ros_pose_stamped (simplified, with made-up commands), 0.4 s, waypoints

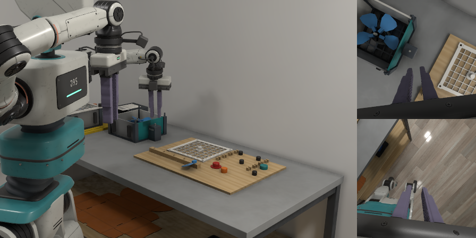R 330 -175 1189, 0 0 -100, 0 -100 0, 26. L 232 600 985, -1 14 -99, 100 7 0, 19. Base. Camera 762 -1283 1521, -21 94 -27, 97 23 2
right_pose: {position: {x: 0.3297, y: -0.1747, z: 1.1889}, orientation: {x: 1.000, y: -0.001, z: 0.000, w: 0.001}}
right_gripper: {position: 0.0259}
left_pose: {position: {x: 0.2323, y: 0.5999, z: 0.9848}, orientation: {x: -0.681, y: -0.729, z: -0.046, w: 0.050}}
left_gripper: {position: 0.0187}
base: {forward: 0.0000, left: 0.0000, turn_left: 0.000}

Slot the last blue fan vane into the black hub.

right_pose: {position: {x: 0.3290, y: -0.1743, z: 1.1885}, orientation: {x: 1.000, y: -0.002, z: -0.001, w: 0.001}}
left_pose: {position: {x: 0.3170, y: 0.5069, z: 0.9697}, orientation: {x: -0.762, y: -0.646, z: 0.035, w: -0.027}}
base: {forward: -0.0007, left: 0.0000, turn_left: 0.000}
